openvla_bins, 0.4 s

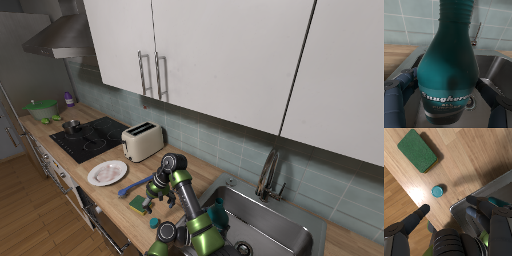R -134 331 738, -3 84 54, 91 -20 36, 68, tips 0 -43 146, 12 42 146, -12 42 146. L 108 396 763, 69 -10 72, 70 34 -63, 92, tips 0 54 145, 12 -54 147, -12 -55 146. Camera 1667, 0 -88 -47

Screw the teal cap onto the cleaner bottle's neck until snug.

112 154 138 119 122 120 138 128 128 128 128 128 128 128 128 128 128 128 128 128 128 128 155 128 128 128 128 128 128 128 128 128
